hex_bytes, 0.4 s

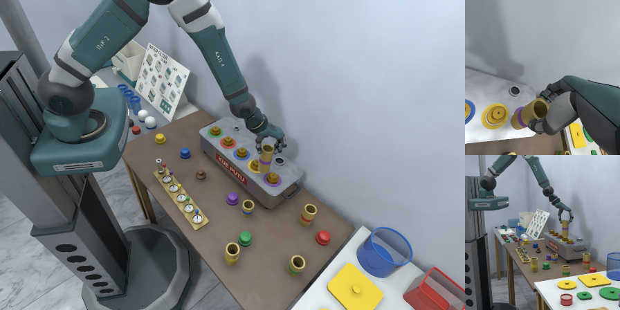R 161 628 638, -1 100 0, 99 1 17, 38, tips 15 19 124, 24 72 126, 7 72 125. Camera 900, 4 72 69, 100 -6 0

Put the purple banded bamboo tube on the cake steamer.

7359968907F680684BC1C800800800800800800800800800
